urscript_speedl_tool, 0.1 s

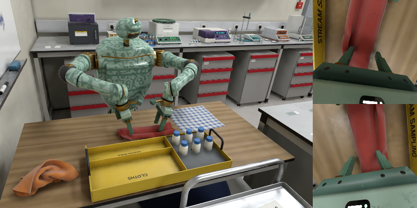R -104 633 995, 25 97 8, 28 1 -96, 64. L 41 634 1034, -26 96 -7, -30 -1 95, 64. Base. Camera 1462, 2 44 90, 100 -5 0

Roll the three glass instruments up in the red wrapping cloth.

speedl(in_tool([-0.005, 0.005, 0.031, 0.00, 0.00, 0.00]), a=5) # right
rq_move(108) # right
speedl(in_tool([-0.007, 0.001, 0.016, 0.00, 0.00, 0.00]), a=5) # left
rq_move(107) # left
set_base([0.000, 0.000, 0.00])
